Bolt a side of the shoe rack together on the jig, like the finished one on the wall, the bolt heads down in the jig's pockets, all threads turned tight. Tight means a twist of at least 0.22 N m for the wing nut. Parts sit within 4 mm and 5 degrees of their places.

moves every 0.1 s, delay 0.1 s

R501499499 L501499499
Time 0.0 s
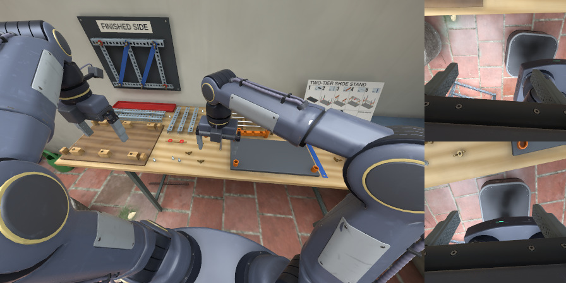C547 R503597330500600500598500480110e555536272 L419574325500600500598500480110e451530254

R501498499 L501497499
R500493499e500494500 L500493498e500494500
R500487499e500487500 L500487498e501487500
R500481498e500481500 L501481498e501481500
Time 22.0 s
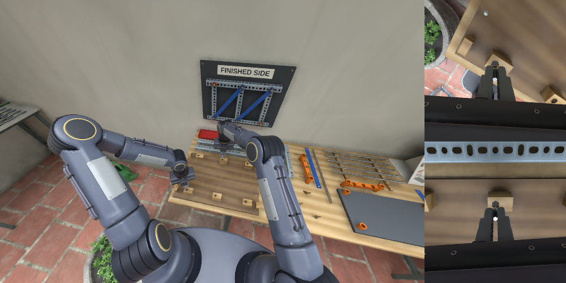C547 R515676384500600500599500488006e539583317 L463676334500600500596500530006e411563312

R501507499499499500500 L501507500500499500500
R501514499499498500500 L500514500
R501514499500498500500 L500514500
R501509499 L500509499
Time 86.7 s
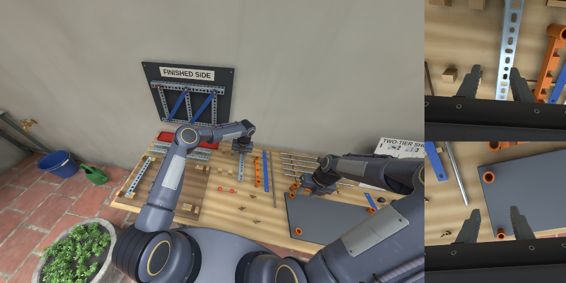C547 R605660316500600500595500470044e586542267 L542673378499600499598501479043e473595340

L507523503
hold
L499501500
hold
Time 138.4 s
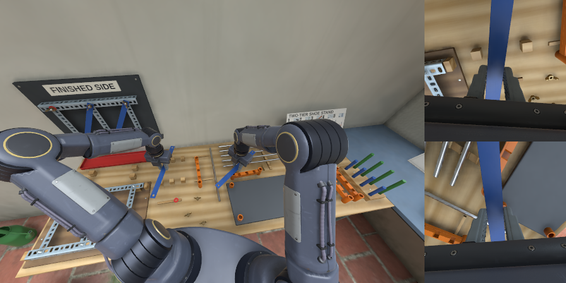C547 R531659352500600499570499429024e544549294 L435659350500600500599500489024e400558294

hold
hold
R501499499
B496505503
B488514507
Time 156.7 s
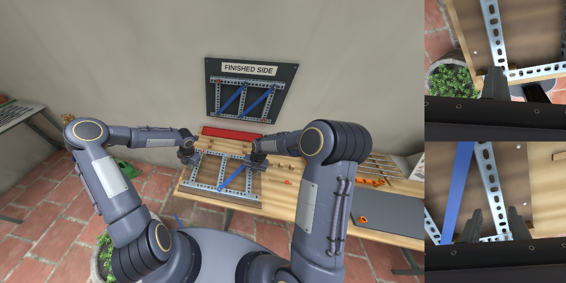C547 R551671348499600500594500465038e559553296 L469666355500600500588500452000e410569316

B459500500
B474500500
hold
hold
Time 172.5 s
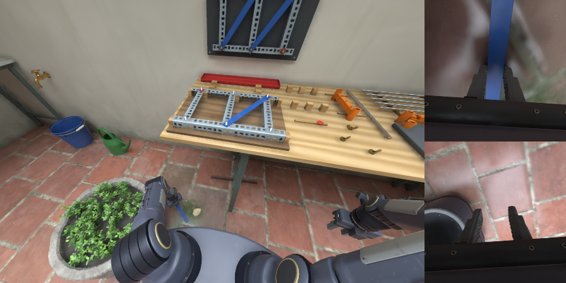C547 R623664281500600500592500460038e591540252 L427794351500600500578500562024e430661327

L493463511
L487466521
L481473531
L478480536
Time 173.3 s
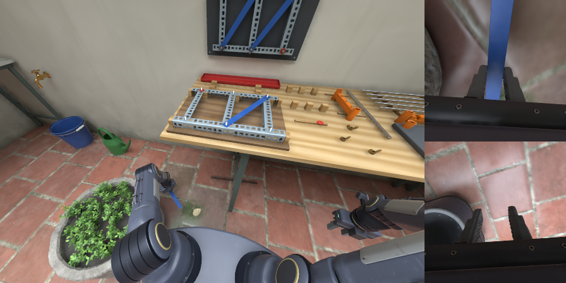C547 R623664281500600500592500460038e591540252 L415773370500600499578500562024e423646333

L494495510
hold
hold
hold
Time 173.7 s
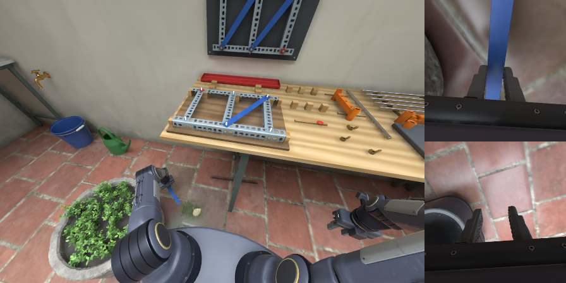C547 R623664281500600500592500460038e591540252 L412771375500600500578500562024e423648332

hold
R500498500 L500497500
R500495500e500496500 L500494500e502495501
R500491499e500492501 L500491500e502492501
R500488499e500488501 L500488500e501490500
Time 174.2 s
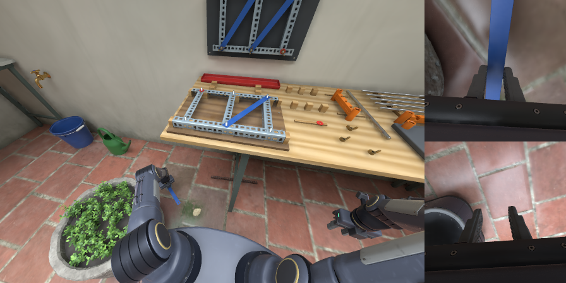C547 R623664281500600500592500460038e590540252 L412771375500600500578500562024e423648332

R499486500e501486501 L500485499e500487499
R500483500e501483501 L500481500e500483500
R500479499e500480500 L500478500e500479501
R500476499e498478499 L500475500e500476502
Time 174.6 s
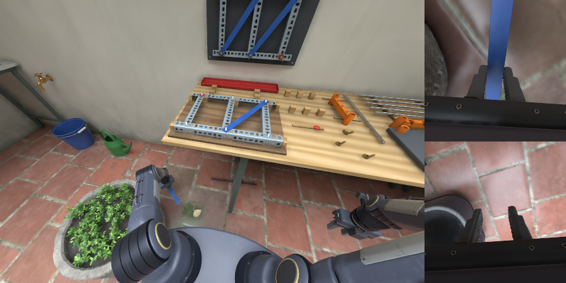C547 R623664281500600500592500460038e590540252 L412771375500600500578500562024e423648332

R500473499e497477497 L500473499e499472502
R500475500e499478498 L500475500e499475501
R500478499e500479500 L500477500e500478500
R500479499e501479501 L500478500e501480500
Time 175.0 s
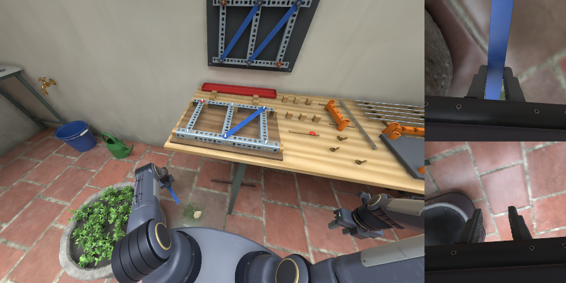C547 R623662281500600500592500460038e589539251 L412769375500600500578500562024e423645333

R500479499e501479502 L500478499e501480500
R500478499e500479501 L500477499e500479500
R499479500e501479501 L500478500e500480500
R500479499e501479501 L500478500e500480499
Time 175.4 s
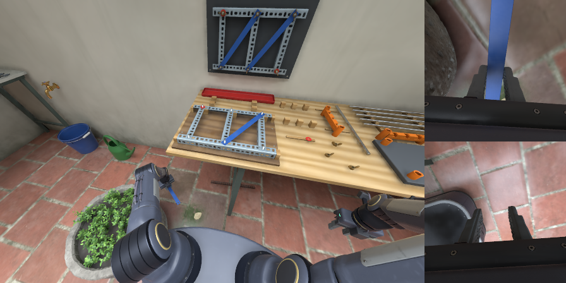C547 R623662281500600500592500460038e589539251 L412769375500600500578500562024e423645333

R500478499e500479501 L500478499e500479500
R500478500e500479501 L500478499e500479500
R500479500e500480500 L500478500e500479500
R500479499e500480500 L500478500e500479500
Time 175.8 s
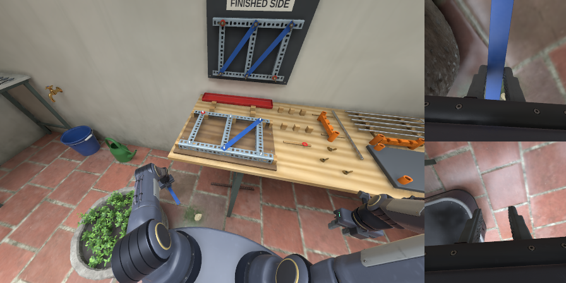C547 R622662281500600500592500460038e589540251 L412770375500600500578500562024e423647333

R500479499e500480501 L500478500e501480500
R500480499e501480502 L500479500e501481499
R500481499e501480502 L500480500e501482499
R500479499e500480500 L500478499e500479500
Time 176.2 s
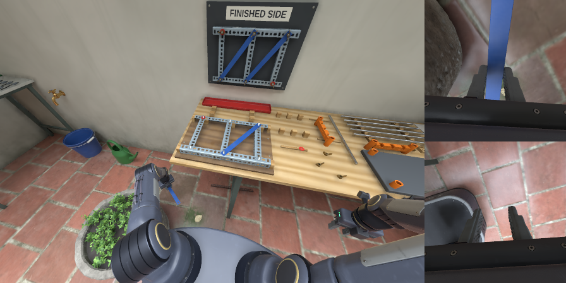C547 R623663281500600500592500460038e589540251 L412770375500600500578500562024e423647333

R500477499e500479500 L500477499e500478501
R500478499e501479501 L500477500e500479500
R500478500e500479501 L500477500e500479500
R500478499e500479500 L500477500e500479500
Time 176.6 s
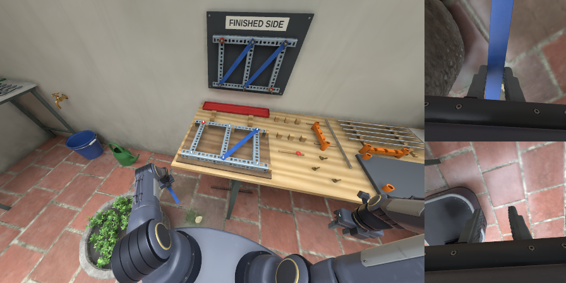C547 R623663281500600500592500460038e589540251 L412770375500600500578500562024e423647333

R500479499e501479501 L500478500e501480500
R500478499e501479501 L500477500e500479500
R500479500e501479501 L500478499e500480500
R500478500e500479501 L500478499e500479500
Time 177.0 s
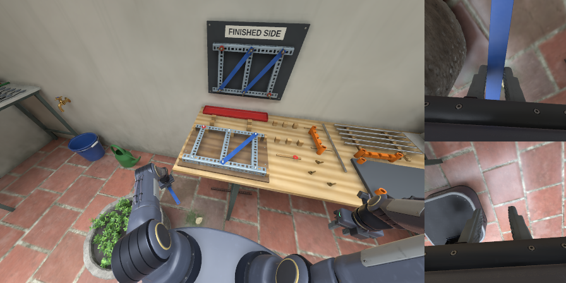C547 R623662281500600500592500460038e589541251 L412769375500600500578500562024e423647333

R500480499e500480502 L500480499e501481500
R499478499e500479500 L500478500e500479500
R500479499e500479500 L500478500e500479500
R500479499e500480501 L500478499e500479500
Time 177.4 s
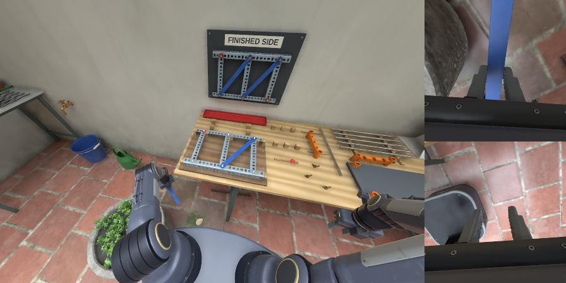C547 R622662281500600500592500460038e589540251 L412770375500600500578500562024e423647333

R500479499e501480501 L500478499e500480500
R500479499e501479501 L500478500e500480500
R500478499e500479501 L500477500e501479500
R500479499e500480501 L500478499e501480500
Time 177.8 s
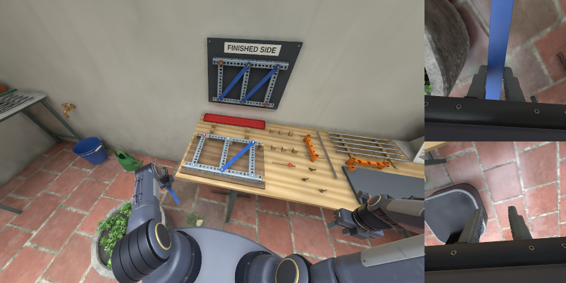C547 R623663281500600500592500460038e589540251 L412770375500600500578500562024e423647333

R500479499e500479501 L500478499e500479500
R500480499e501480501 L500479500e500481499
R500479499e501480501 L500479500e501481499
R500479499e501479502 L500479499e501481499
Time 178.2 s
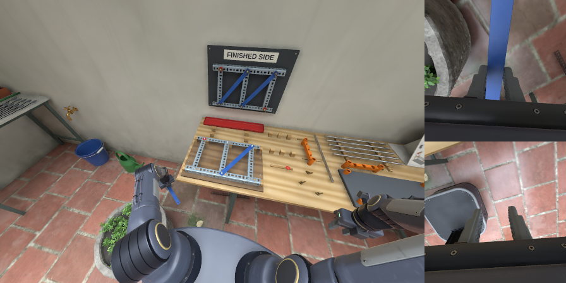C547 R623663281500600500592500460038e589540251 L412770375500600500578500562024e423647333

R500481499e502480504 L500481499e501483498
R500485499e503482505 L500483499e502487497
R500488499e503487503 L500487499e502490498
R500491499e501491501 L500490500e501492499
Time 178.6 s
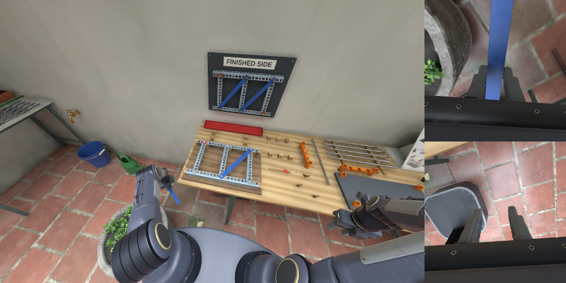C547 R623664281500600500592500460038e590541252 L412771375500600500578500562024e423649332

R500494499e499495500 L500494499e500496500
Re499498500
hold
L500498500
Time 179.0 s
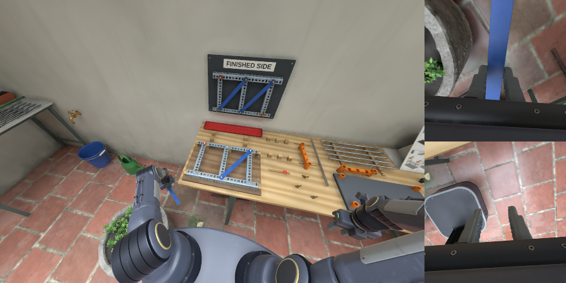C547 R623665281500600500592500460038e590540252 L412772374500600500578500562024e423648332

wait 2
R499499508500492500500 L500486500
R497500516500484500500 L500473500
R496500524500480500500 L499460500
R496500529500480500500 L500452499
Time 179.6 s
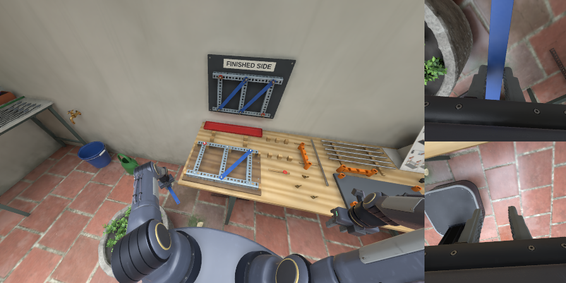C547 R622664284500600500595500470038e591541254 L412766375500600500578500562024e422641334

R495500534500480500500 L499445500
R495500536500481500500 L500443499
R495500537500481500500 L500442499
R495501537500481500500 L500442499
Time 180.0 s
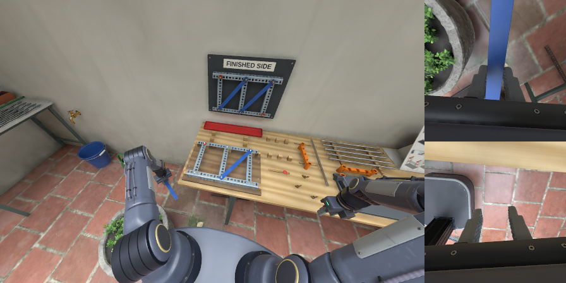C547 R620665298500600500600500499038e593543260 L412745375500600500578500562024e420617338

R495501537500480500500 L499442499
R495500537501480500500 L499442499
R495500536501481500500 L500443500
R495500537500481500500 L499442500
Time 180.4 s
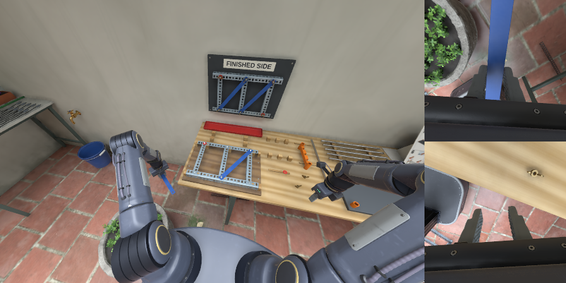C547 R618665314500600499596500528038e594547269 L412720374500600500578500562024e420594335

R495500538500481500500 L499441500
R495500537501481500500 L499442499
R495500537501481500500 L500443499
R494501537500480500500 L500442500e501465477
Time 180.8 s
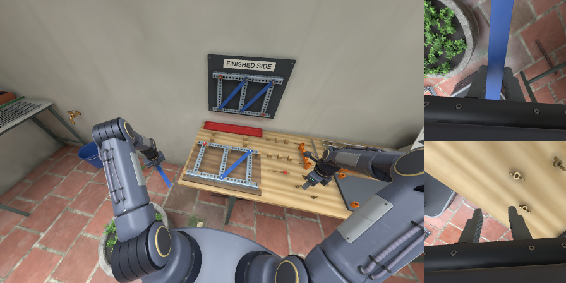C547 R616666329500600499586501551038e596553278 L411699375500600500578500562024e421575328

R495501536500481500500 L500445499500502500500
R494500538501480500500 L502444500500506500500
R495500537501481500500 L511451500500512500500
R495502537501481499500 L521458502500517500500
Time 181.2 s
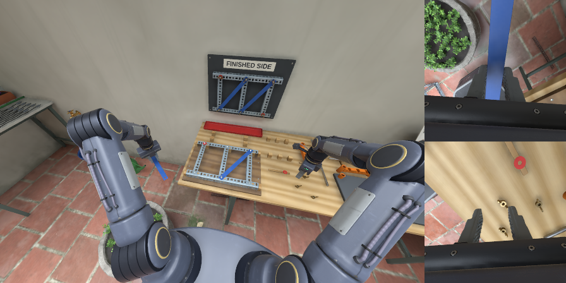C547 R614666347500600499565501576038e596560287 L412672375500600500581500559024e422560317

R496506536501481500500 L533471503500519500500
R496511533500481500500 L541483504500519500500
R497519525500480500500 L547493505500519500500
R498524515501481500500 L547499505500519500500
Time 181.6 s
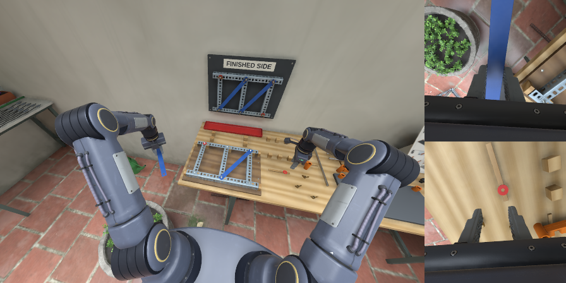C547 R612669363500600499541501591038e596571297 L425659376500600500593500536024e426554313

R499525505501487500500 L548502504500520500500
R500520500501494500500 L547501504500519500500
R500512499 L548501505500519500500
R500504499500499499500 L547502505500519499500
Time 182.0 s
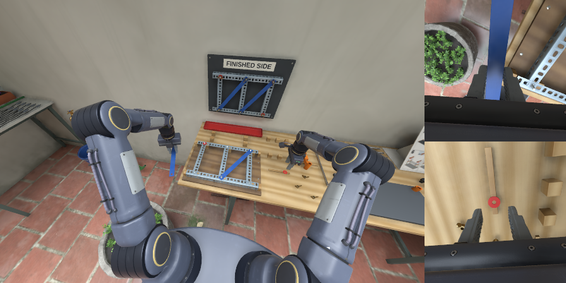C547 R611678367500600499522501597038e597579301 L442659378500600500599500511024e433554316

L546502505500519499500
R499499499500500500500 L548502504500520500500
L548502504500520500500
L548501505501519500500
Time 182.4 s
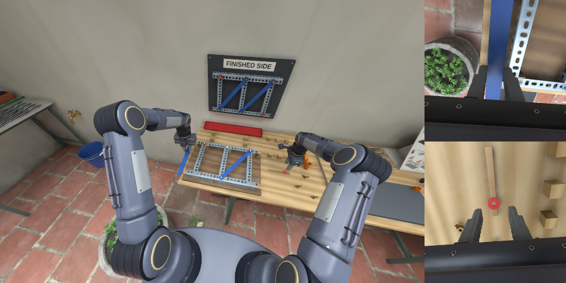C547 R611680367500600499521500598038e597580302 L465661381500600500598500479024e441557321

L546501505501519499500
L547502505500520499500
L545507504500520500500
L540513504500519500500
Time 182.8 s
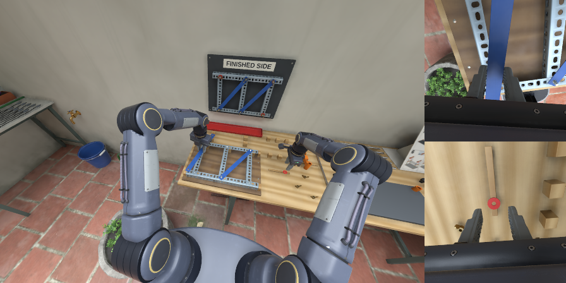C547 R611680367500600500521500598038e597580302 L486662383500600500587500451024e450562326

L526520502501517500500
L513526500501516499500
R499498499 L504524499500510499500
L500519499
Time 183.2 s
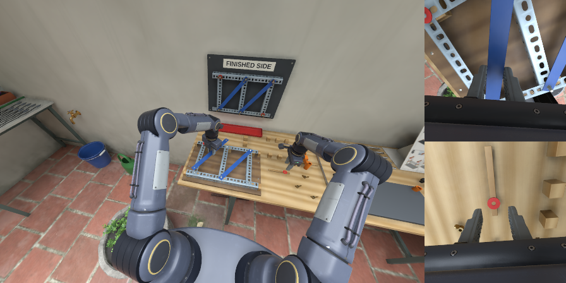C547 R611680367500600500521500598038e597580302 L498670384500600500572500430024e457569331

L499510500
hold
L499499499
hold
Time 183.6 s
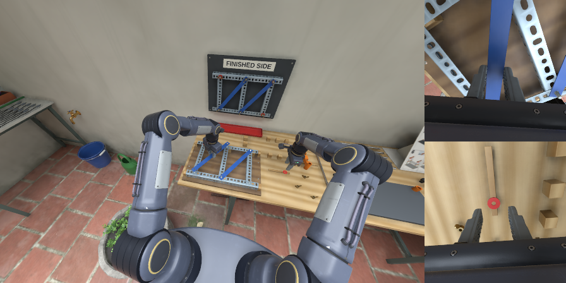C547 R611680367500600500521500598038e597579301 L498676384500600500570500428024e458572333

hold
hold
R499499499 L499498499
L499498498
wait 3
R502509497 L499503500
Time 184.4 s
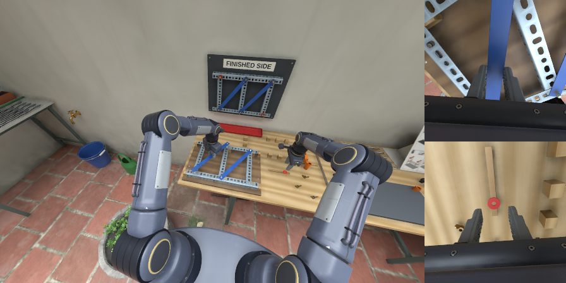C547 R611680367500600500521500598038e597579302 L498676384500600500570500428024e458572333

R505520495 L499507500500500501500
R505527495 L500508500
R503527497501500500500 L500507499
R500522498 L499506499
